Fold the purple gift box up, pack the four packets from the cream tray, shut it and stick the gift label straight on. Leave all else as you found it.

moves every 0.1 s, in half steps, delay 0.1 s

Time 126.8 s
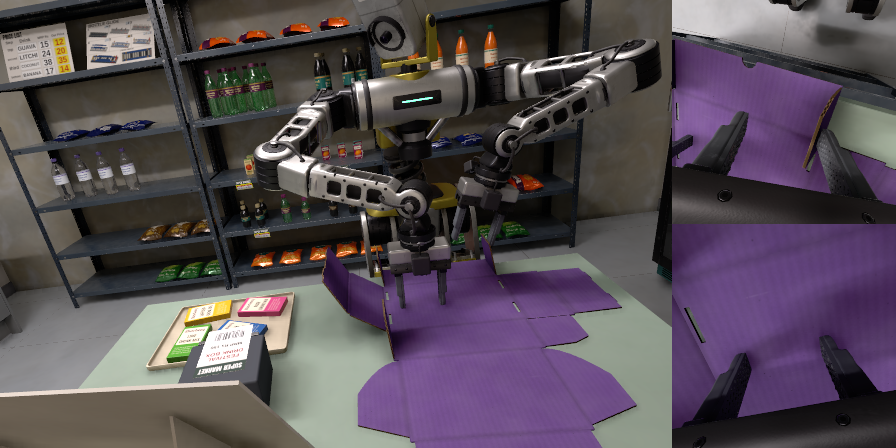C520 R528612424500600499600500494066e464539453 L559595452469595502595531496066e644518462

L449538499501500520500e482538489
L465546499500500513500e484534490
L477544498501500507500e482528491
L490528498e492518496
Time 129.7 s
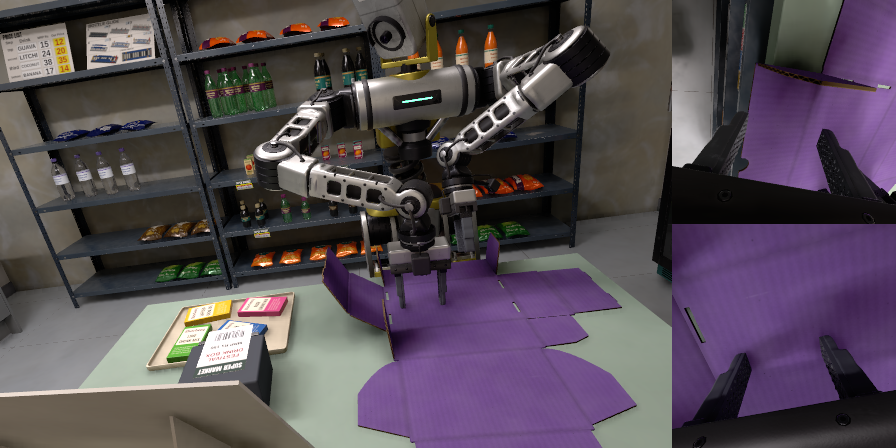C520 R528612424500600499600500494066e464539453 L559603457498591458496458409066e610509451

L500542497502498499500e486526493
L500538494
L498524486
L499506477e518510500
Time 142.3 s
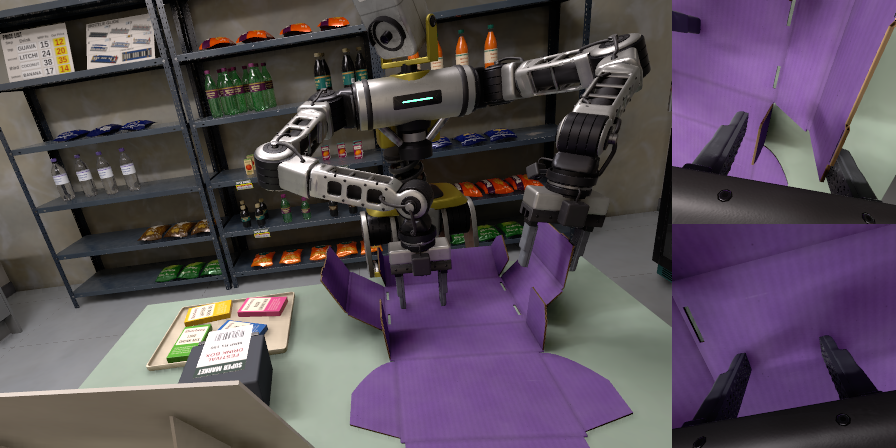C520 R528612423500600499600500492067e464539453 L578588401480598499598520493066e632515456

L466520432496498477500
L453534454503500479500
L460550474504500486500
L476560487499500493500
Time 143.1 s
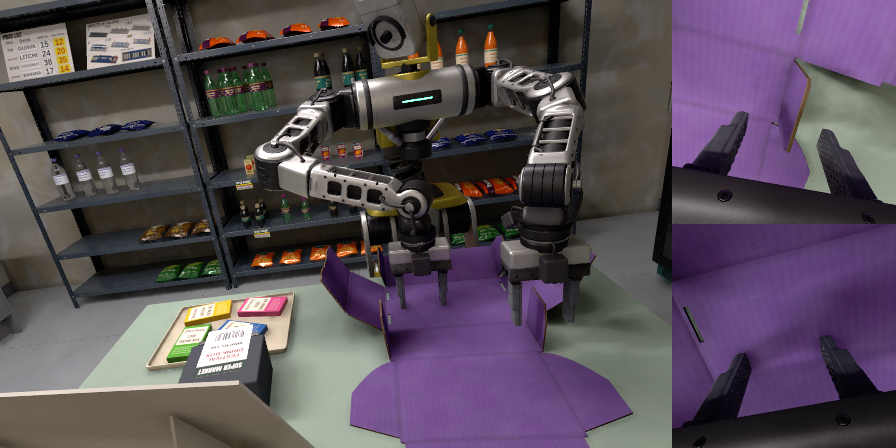C520 R528612423500600499600500492067e464539453 L568602386499600495600500493066e601527449

L500504497
hold
L500504497500500500460
L500502497500500500460
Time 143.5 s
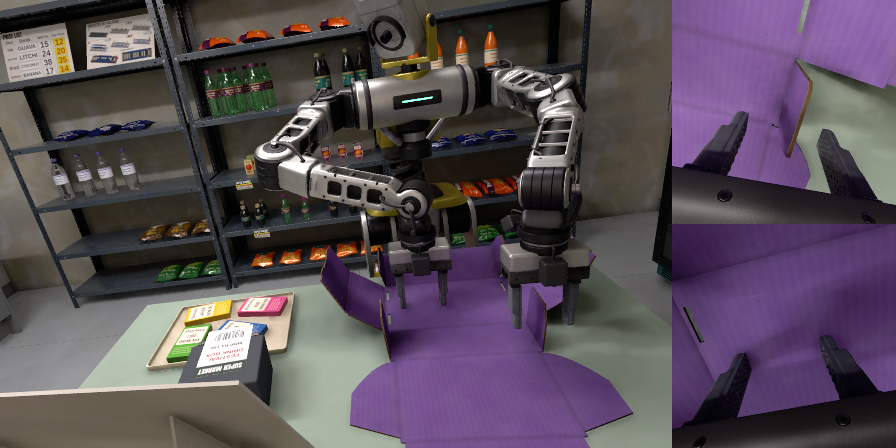C520 R528612423500600499600500492067e464539453 L568602386499600494600500493066e601528450

L500502497500500500460
L500502497500500500474
hold
hold
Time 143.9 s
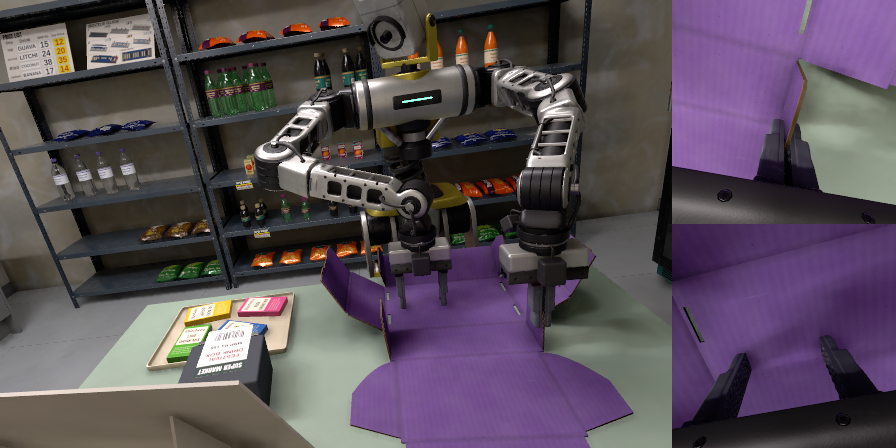C520 R528612423500600499600500492067e464539453 L568602386499600494600501493002e602527449

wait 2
L503496503504500499505
L502490509506500498500
L501480517500500497500
L501474526492500499505
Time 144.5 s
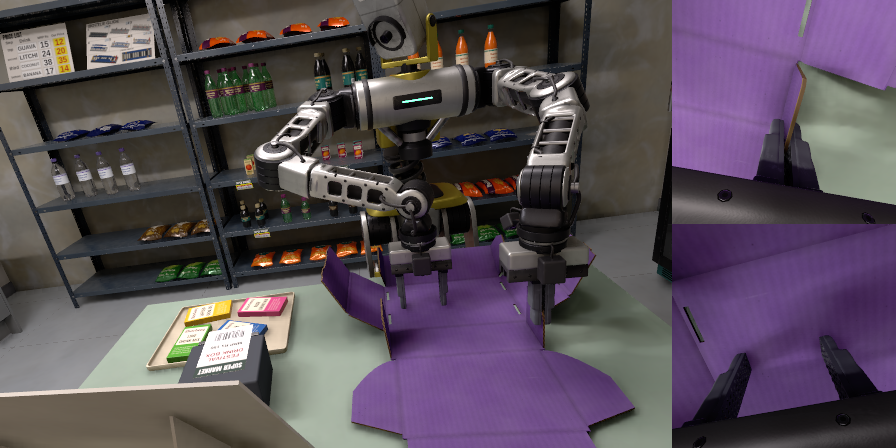C520 R528612424500600499600500493067e465539453 L568601387499600495600500493003e602527449

L503474537486502502500e563436507
L503476547483502501500e563436512
L503484556483502501500e555444516
L501494560483502501500e545456516
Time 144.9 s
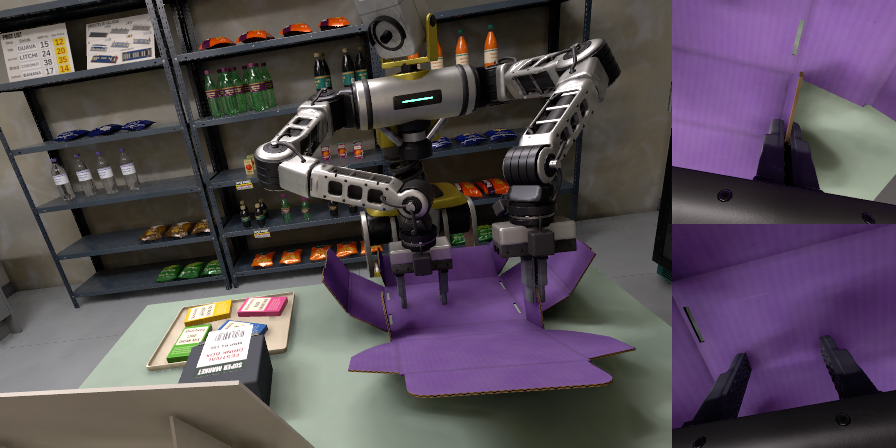C520 R528612424500600499600500495066e465539453 L569596395499598481600500494003e616515451

L501508562484502500500e539476514
L501518560484502500500e536498511
L500526552487502500500e533516508
L499530543492502499500e528528505
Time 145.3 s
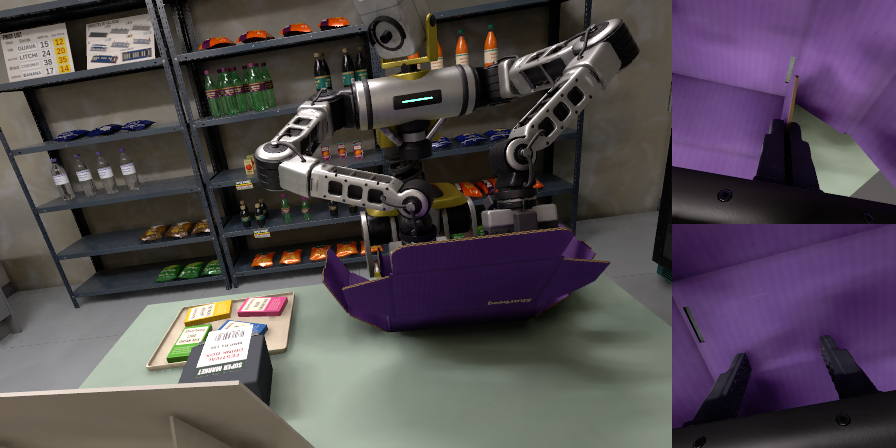C520 R528612424500600499600500495066e465539453 L570595405498594466600500494003e625508454

L499532533494502500500
L499530524496502501500
L499526517500502500500
L498522510502504499500
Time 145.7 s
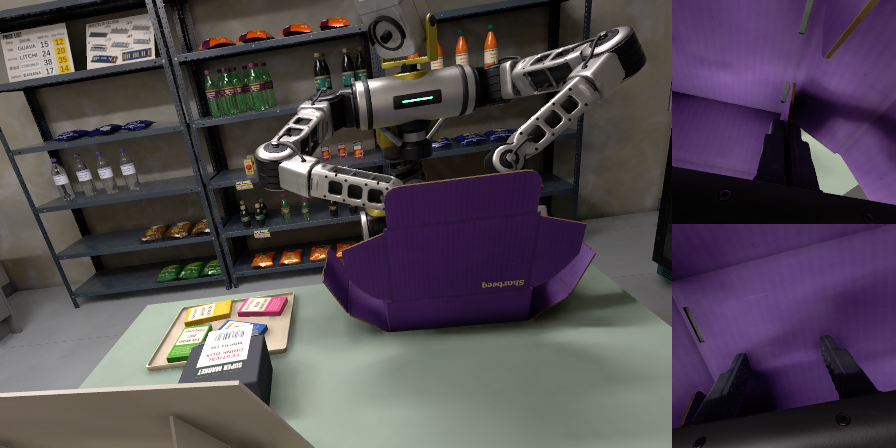C520 R528612424500600499600500495066e465539453 L570599413497590457600500494003e630512455

hold
L497516503504502499500
hold
hold
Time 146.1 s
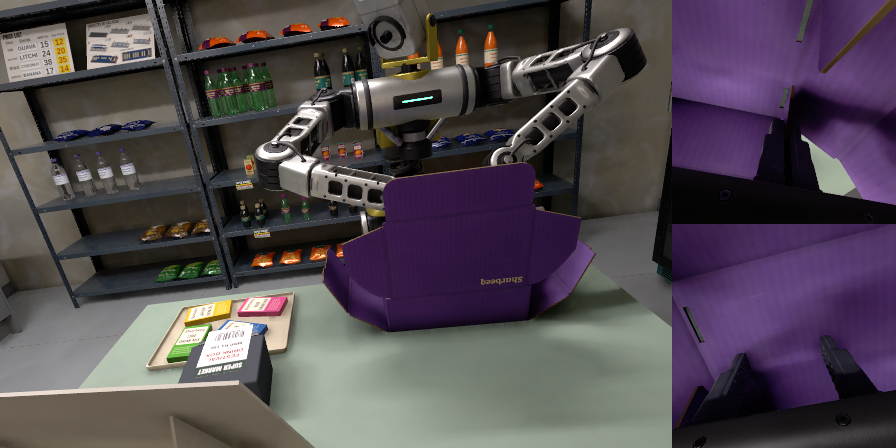C520 R528612424500600499600500495066e465539453 L570600413497590457600500493003e630512455

R494506502500502500470 L497516503
R494480502 L498518504
R496442501 L498518507
R497408503494502500500e480450498 L499520508
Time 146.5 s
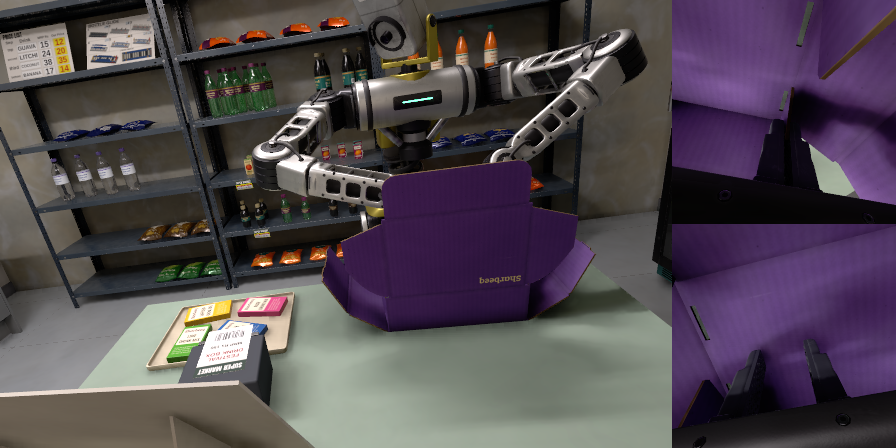C520 R528608424500600499600500494036e464538453 L570600414497590457600500493003e630513455

R487408519479500503500 L501522510
R473420533463498503500 L499520508
R465434543452498502500 L498518507
R462446548447498503500
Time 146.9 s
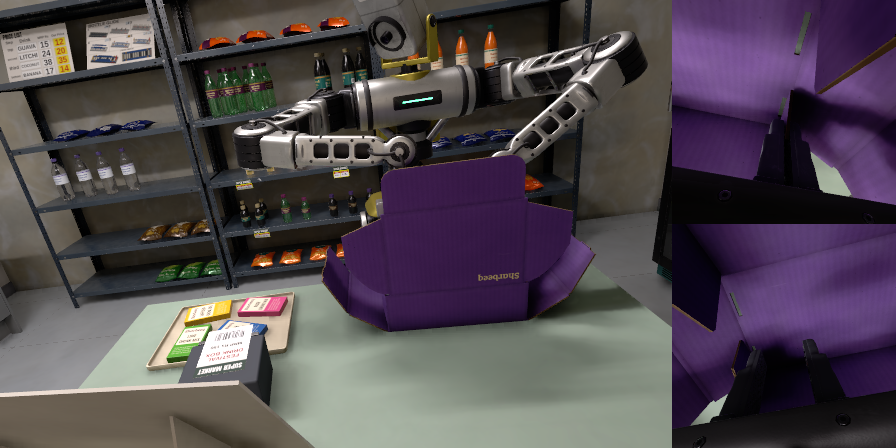C520 R524589429499598479600500495036e456528455 L570602415497590457600500493003e630514455

R459470556449500504500
R457498560453500503500
R467534538459500501500
R479562510466500500500e498550507
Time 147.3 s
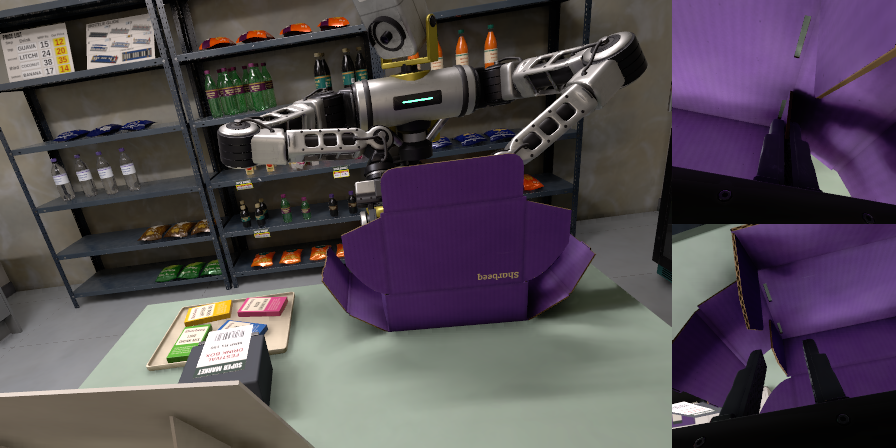C520 R515585442497583444600500495036e446527461 L570602416497590457600500493003e630514455

R482572497480500501500e498546510
R481570493e492536515
R487562488e492522509
R496550480
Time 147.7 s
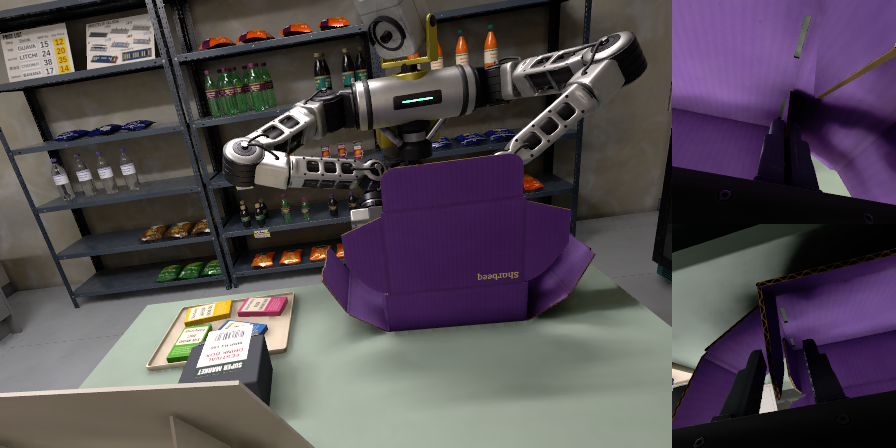C520 R510600441496575434600500495036e445537464 L570602416497590457600500493003e630514455

R500532479
R500518479
R499506472
R499500462
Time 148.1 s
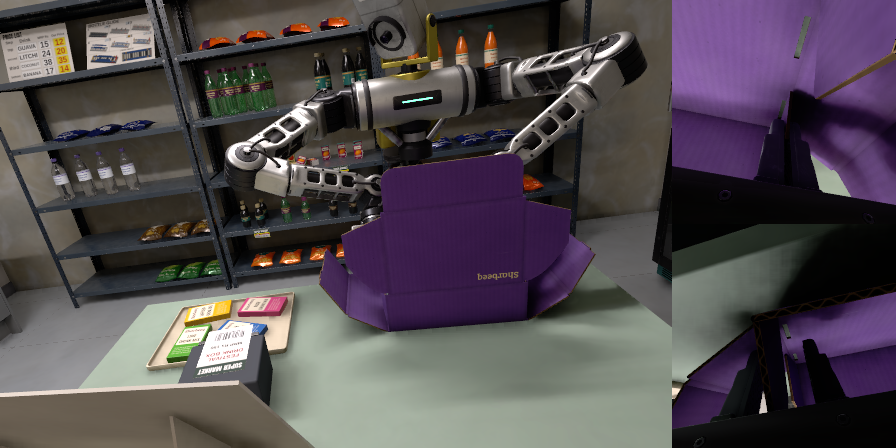C520 R510606437497575434600500495036e446539464 L570602416497590457600500493003e630514455

R497502453
R495506451500500500500e502488496
R495512451e505490493
R495518454
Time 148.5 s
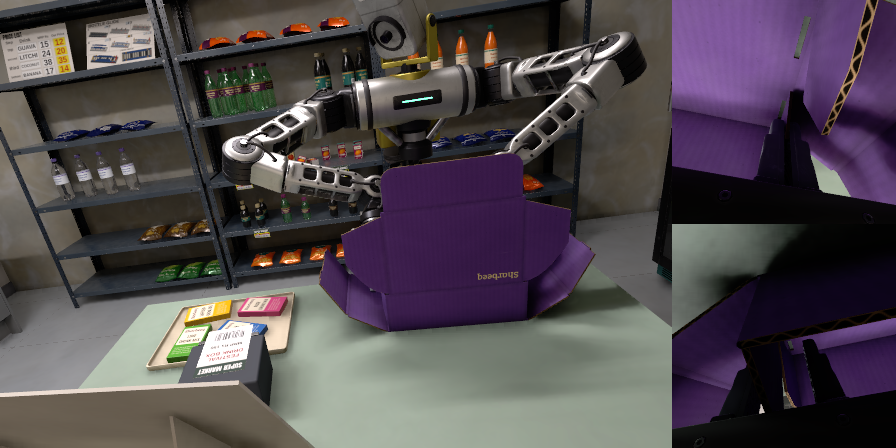C520 R510604428497576435600500495036e445536464 L570602416497590457600500493003e630514455

R496520459
R497522466
R498522476
R497518484
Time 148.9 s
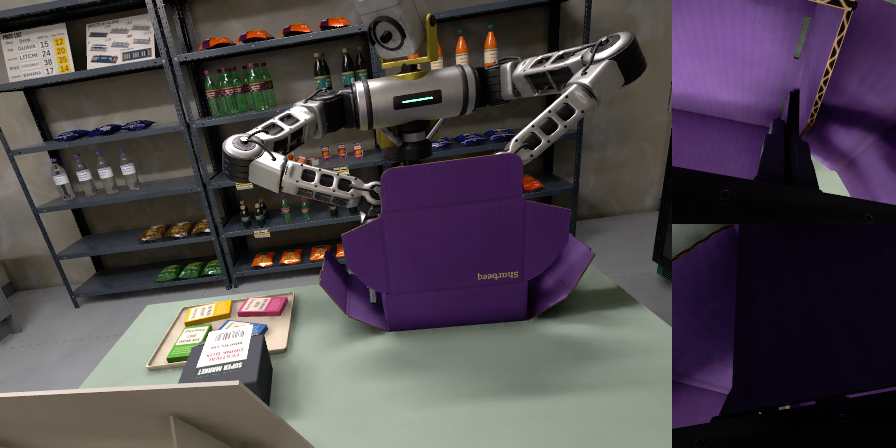C520 R510606420497576435600500495036e446534463 L570602416497590457600500493003e630514455

hold
hold
R497512500496500501464
hold
